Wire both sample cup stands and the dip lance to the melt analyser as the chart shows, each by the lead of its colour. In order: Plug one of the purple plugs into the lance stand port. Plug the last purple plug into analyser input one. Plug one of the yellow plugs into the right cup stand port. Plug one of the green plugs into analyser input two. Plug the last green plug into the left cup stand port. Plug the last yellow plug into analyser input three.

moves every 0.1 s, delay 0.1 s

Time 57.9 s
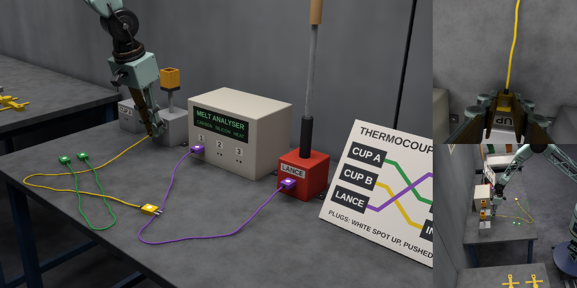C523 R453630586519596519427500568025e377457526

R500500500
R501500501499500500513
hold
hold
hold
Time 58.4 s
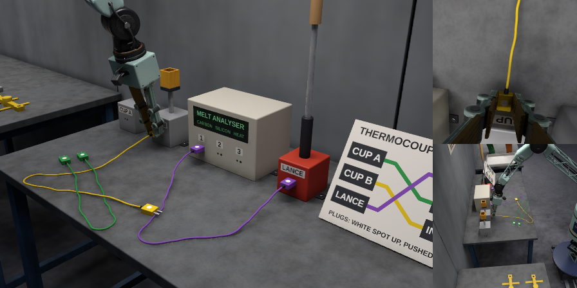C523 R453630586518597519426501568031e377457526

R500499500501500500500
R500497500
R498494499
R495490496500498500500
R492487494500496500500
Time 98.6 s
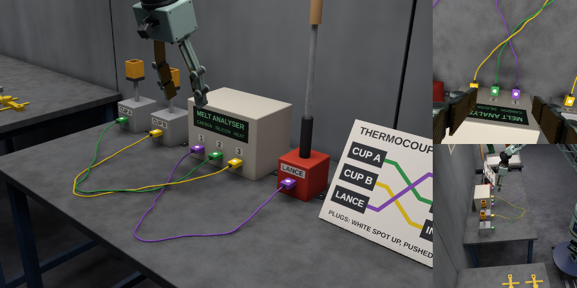C523 R482588535518596519426500568100e376438487

hold
hold
hold
hold
hold
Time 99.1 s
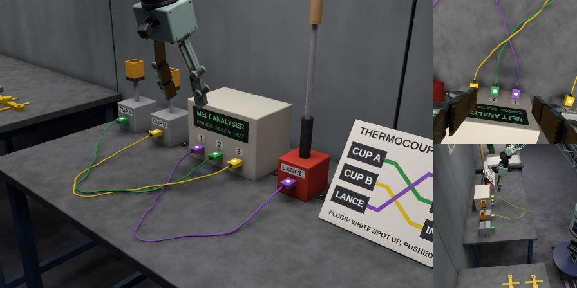C523 R482588535518596519426500568100e376438487

done
